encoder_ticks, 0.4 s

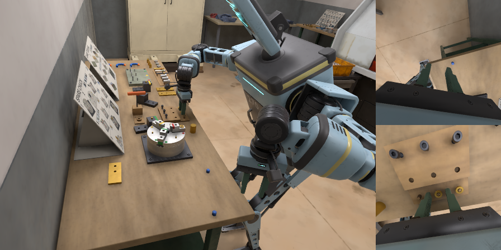R joints 101 70 -83 133 79 -87 63, 370 -296 26, 1 0 -100, 1 -100 0, 35. L joints 130 85 -84 120 -80 104 -83, 383 428 182, -1 0 -100, 87 -49 0, 36. Torso joints 384. Base. Camera 714 813 661, -28 -80 -53, -96 28 8
3195,2848,1104,3565,2942,1059,2759,35,3523,3010,1093,3410,1136,3235,1101,36,384,0,0,2048

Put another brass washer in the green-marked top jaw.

3193,2847,1103,3564,2938,1061,2759,15,3523,3010,1093,3409,1136,3235,1101,36,384,0,0,2048
